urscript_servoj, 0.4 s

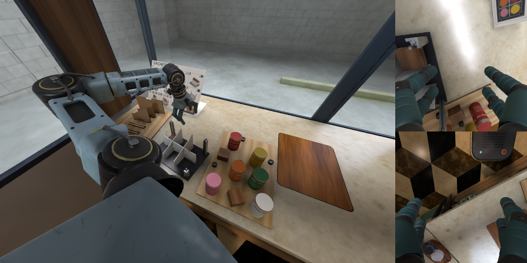R joints 9 121 16 117 -51 96 121, 342 -328 334, 0 0 -100, 0 100 0, 112, tips 19 -66 131, 19 66 131, -19 66 131, -19 -66 131. L joints 69 113 -71 114 -87 72 15, 356 529 159, 24 6 -97, 95 19 25, 69, tips 19 42 131, 19 -43 131, -19 -45 131, -19 42 131. Torso joints 626. Base. Head 55 45. Camera 97 68 568, 40 58 -71, 82 -57 0
servoj([0.1574, 2.1138, 0.2770, 2.0479, -0.8855, 1.6765, 2.1192]) # right
rq_move(0) # right
set_thumb([0.019, -0.066, 0.131]) # right
set_index([0.019, 0.066, 0.131]) # right
set_middle([-0.019, 0.066, 0.131]) # right
set_ring([-0.019, -0.066, 0.131]) # right
servoj([1.2013, 1.9689, -1.2470, 1.9901, -1.5212, 1.2528, 0.2555]) # left
rq_move(98) # left
set_thumb([0.019, 0.042, 0.131]) # left
set_index([0.019, -0.043, 0.131]) # left
set_middle([-0.019, -0.045, 0.131]) # left
set_ring([-0.019, 0.042, 0.131]) # left
set_torso([0.626])
set_base([0.000, 0.000, 0.0000])
set_head([0.9606, 0.7855])

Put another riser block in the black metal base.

servoj([1.1869, 1.6183, -1.0503, 2.0433, -1.4851, 1.5826, -0.0452]) # left
rq_move(114) # left
set_thumb([0.019, 0.040, 0.131]) # left
set_index([0.019, -0.040, 0.131]) # left
set_middle([-0.019, -0.039, 0.131]) # left
set_ring([-0.019, 0.040, 0.131]) # left
set_base([0.000, 0.000, 0.0001])
